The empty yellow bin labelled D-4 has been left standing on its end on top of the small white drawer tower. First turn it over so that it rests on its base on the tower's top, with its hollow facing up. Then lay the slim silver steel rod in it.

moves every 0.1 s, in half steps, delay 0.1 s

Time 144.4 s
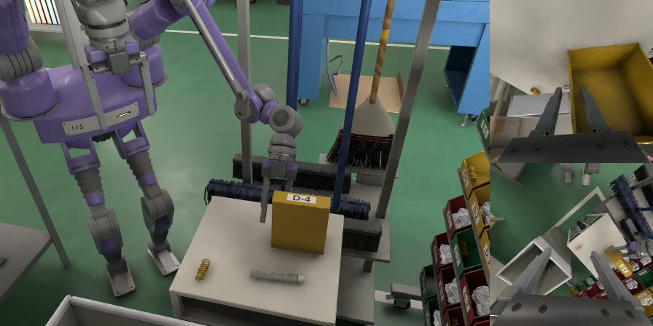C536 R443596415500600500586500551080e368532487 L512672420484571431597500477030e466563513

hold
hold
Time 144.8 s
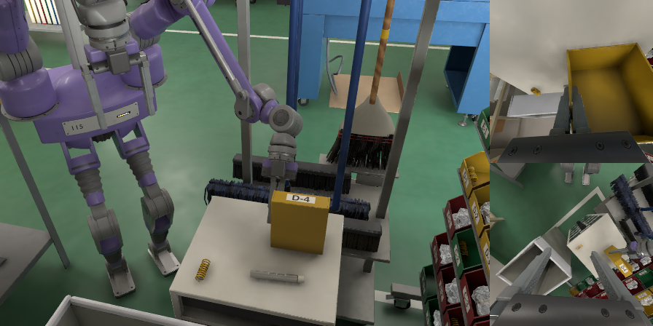C536 R443596415500600500586500551080e368532487 L513672420484571431597500478002e466563513

hold
L500490504506504494500
L501480510509510487500
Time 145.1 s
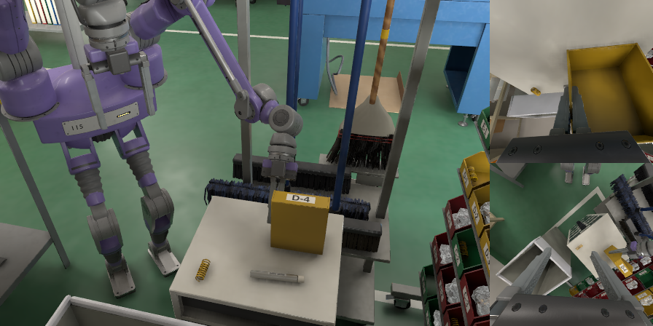C536 R443596415500600500586500551080e368532487 L513672420484571431597500477002e466563513

L502478513515516481500
L504480514518518476500
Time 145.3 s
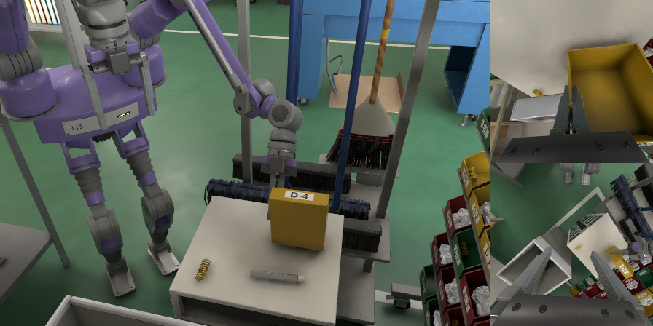C536 R443596415500600500586500551080e368532487 L513669422486576437595494471002e464559514

L505484516519520474500
L505488516519520474500
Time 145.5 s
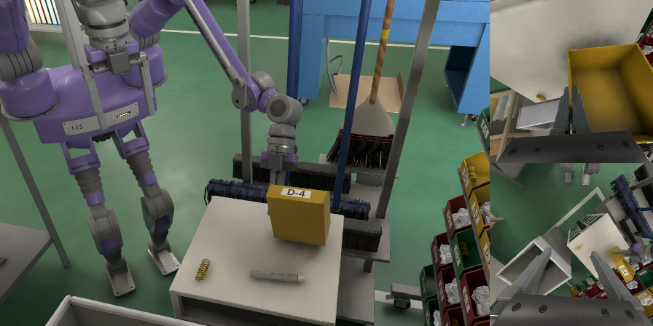C536 R443596415500600500586500551080e368532487 L513667424489582444592487463002e462556514

L506492515521520475500
L507496515521520475500
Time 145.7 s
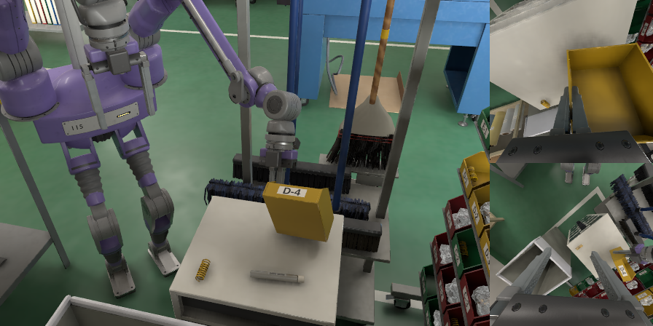C536 R443596415500600500586500551080e368532487 L514666425493587451587481455002e460555514

L509498516519520474500
L509498516519520474500
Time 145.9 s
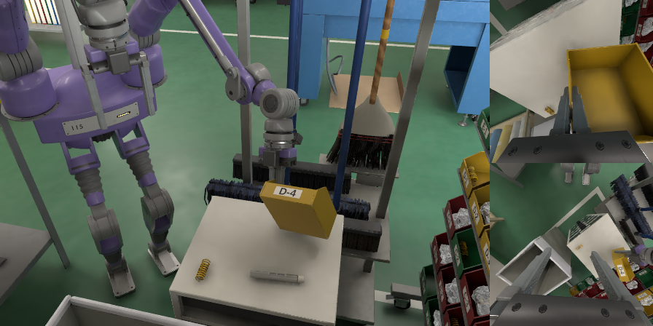C536 R443596415500600500586500551080e368532487 L515666427497590456583478449002e459554514

L510498515519520474500
L510500515520520477500
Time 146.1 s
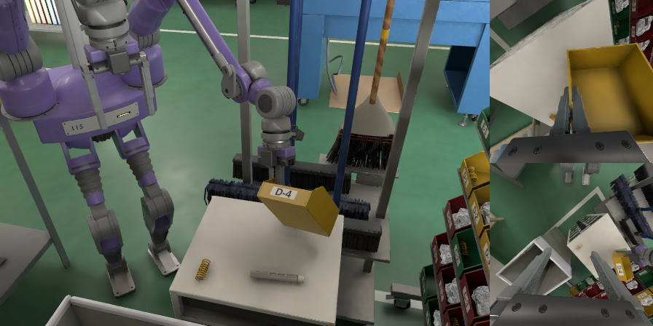C536 R443596415500600500586500551080e368532487 L516666429504593464575473439002e457552514

L512504516520520477500
L513504514519520474500
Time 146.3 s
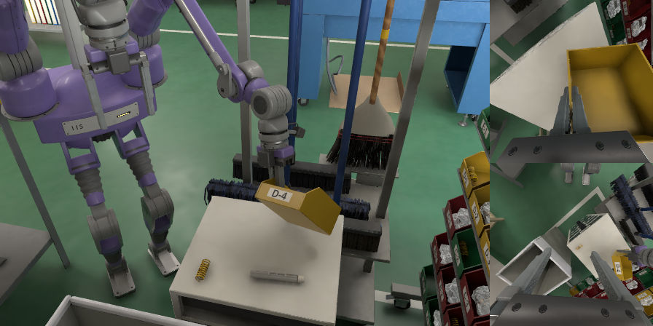C536 R443596415500600500586500551080e368532487 L517666430508595469569472433002e456552513

L514506512519520474500
L513508514521520475500
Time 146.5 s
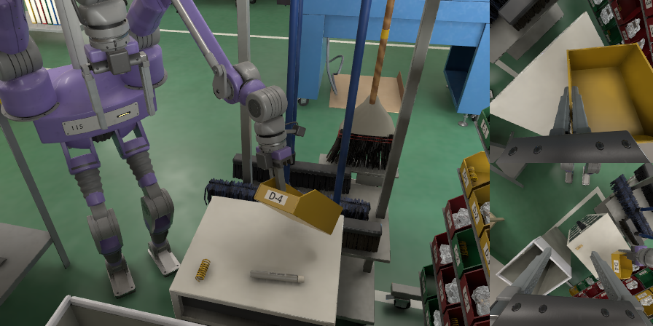C536 R443596415500600500586500551080e368532487 L519667432517596476559471425002e454552512

L513510514521520475500
L514510512519520474500
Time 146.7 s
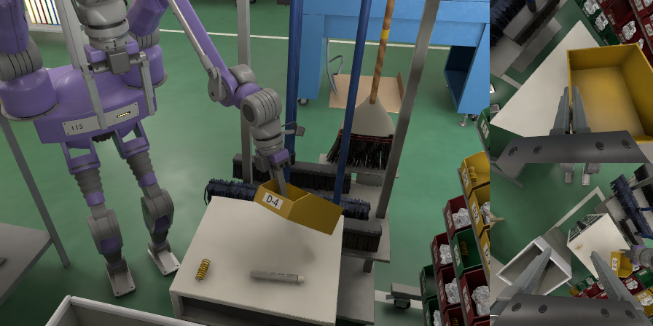C536 R443596415500600500586500551080e368532487 L520668433525595482550472418002e453553511

L515512510519520474500
L513512509519520474500
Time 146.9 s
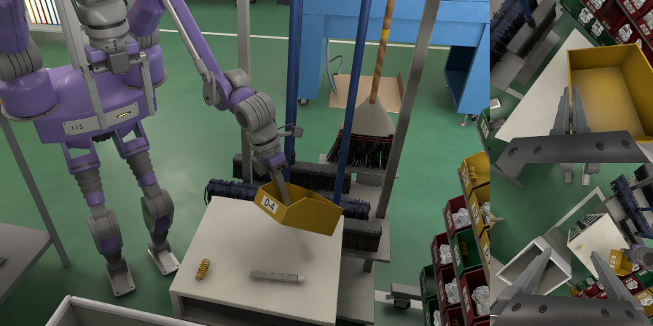C536 R443596415500600500586500551080e368532487 L522670435533593487541473413002e453554510

L513514509519520474500
L514516508520520477500
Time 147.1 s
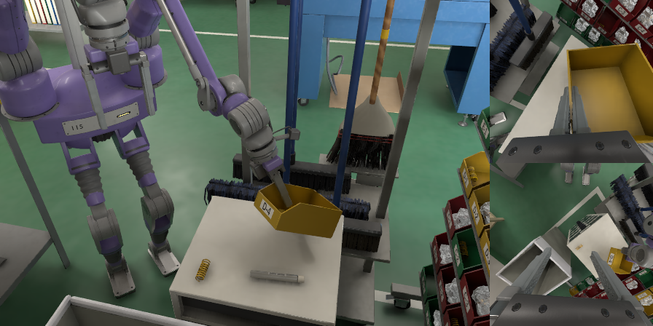C536 R443596415500600500586500551080e368532487 L523671435539591490534475409002e452554509

L515516506520520477500
L517516507519520474500
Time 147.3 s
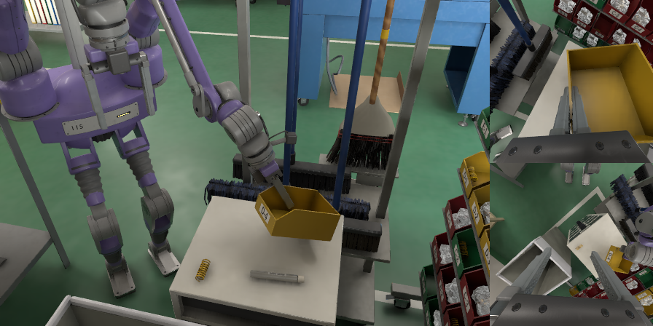C536 R443596415500600500586500551080e368532487 L525673436548587494522481404002e452557506

L515518506519520474500
L513520505519520474500
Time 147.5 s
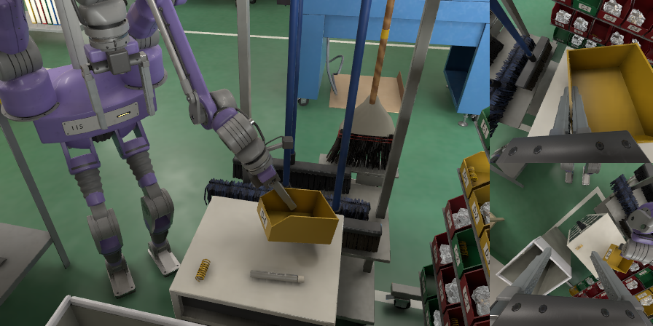C536 R443596415500600500586500551080e368532487 L527674437555584495515485402002e451558505

L511520504521520475500
L510518503520520477500
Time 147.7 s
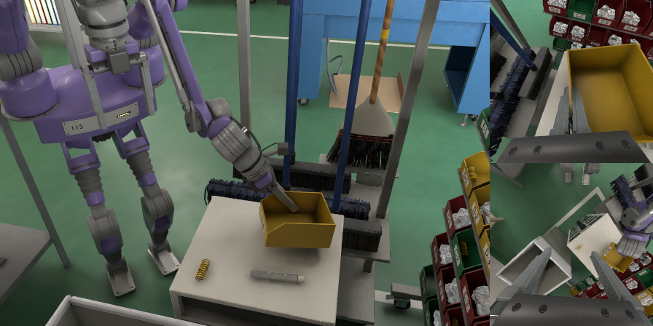C536 R443596415500600500586500551080e368532487 L528677437564577497504493400002e451563502

L508512502514514483500
L506508501508508490500
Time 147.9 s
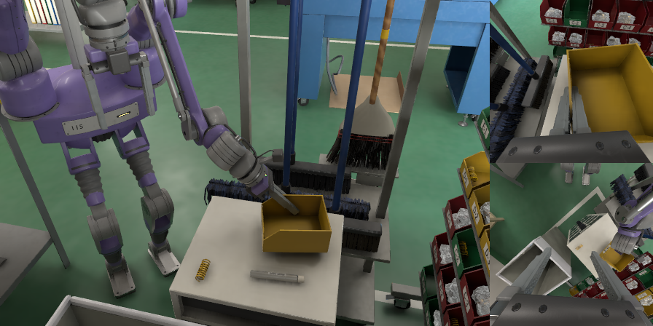C536 R443596415500600500586500551080e368532487 L529679438569572498498499400002e451565500

L503504499502504496500
hold
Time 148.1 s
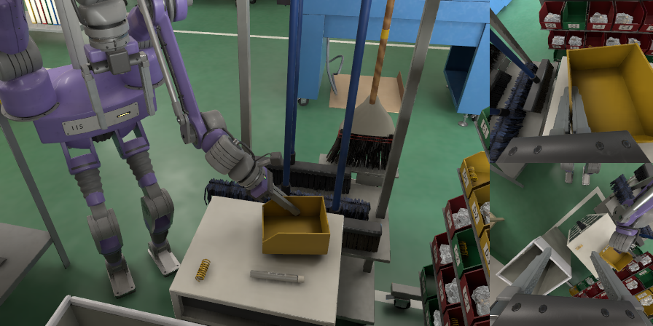C536 R443596415500600500586500551080e368532487 L530679438570571498496500400002e451566499

hold
L500508500
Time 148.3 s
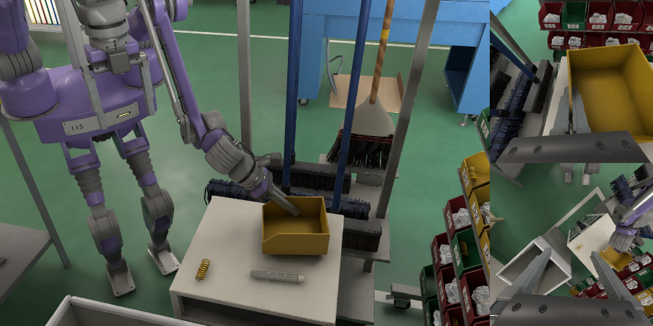C536 R443596415500600500586500551080e368532487 L530679438570571497496500400002e451566499

L500516500
L500516500
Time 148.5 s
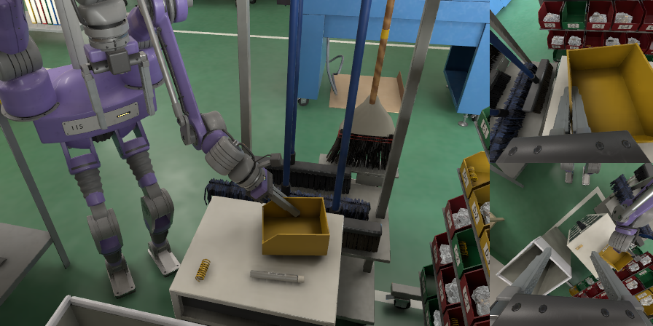C536 R443596415500600500586500551080e368532487 L530681438570571497496500400002e451566499

L500510500
hold
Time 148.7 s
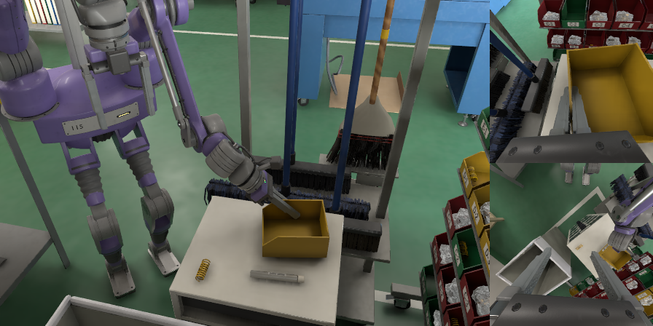C536 R443596415500600500586500551080e368532487 L530682438570571497496500400002e452568499

hold
hold
L500500500501500498521
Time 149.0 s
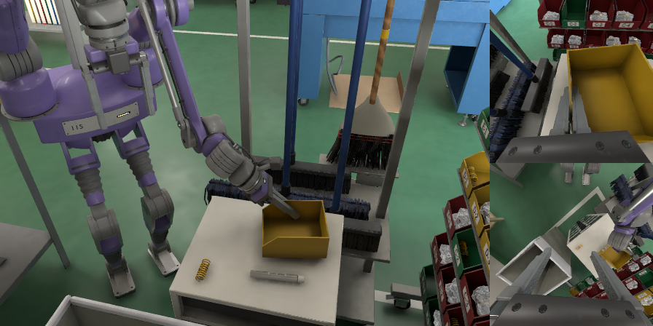C536 R443596415500600500586500551080e368532487 L530682438570571497496500400002e452568499

hold
hold
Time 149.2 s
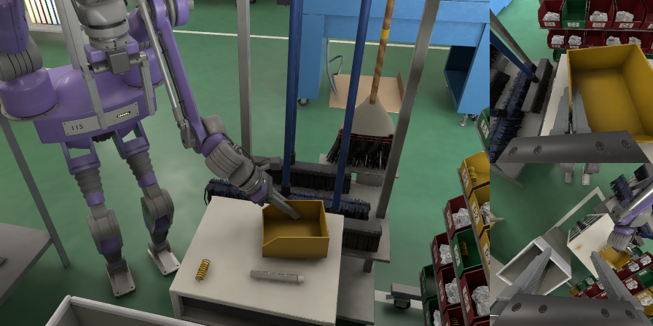C536 R443596415500600500586500551080e368532487 L530682438571570498496500400016e452568498

hold
hold
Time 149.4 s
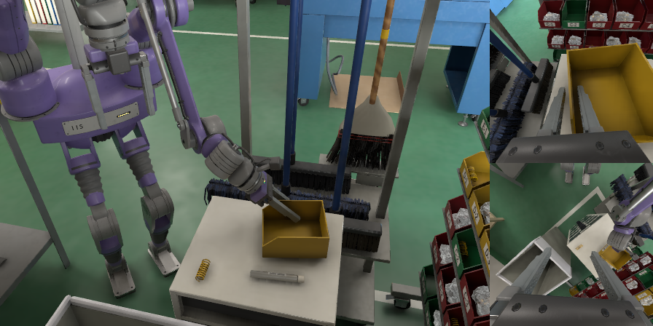C536 R443596415500600500586500551080e368532487 L530682438571570498496500400023e452568498

hold
L500488500500502500509
L500464500
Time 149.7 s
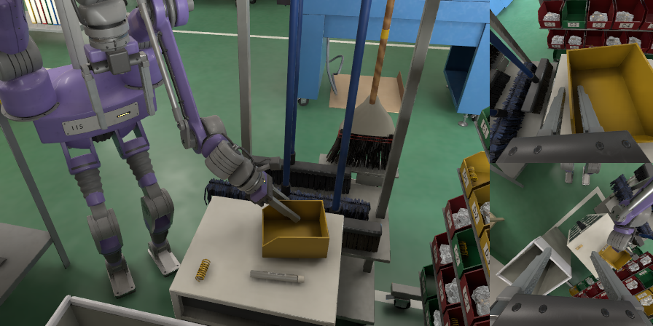C536 R443596415500600500586500551080e368532487 L530681438571570497496500400032e451568499

L499436497500502500503
L497416496498504499500
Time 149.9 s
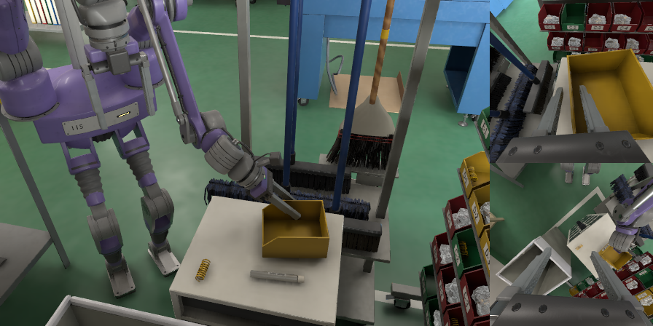C536 R443596415500600500586500551080e368532487 L530677437571570497495500400035e451566500

L486418483498506499500
L467440459501506498500
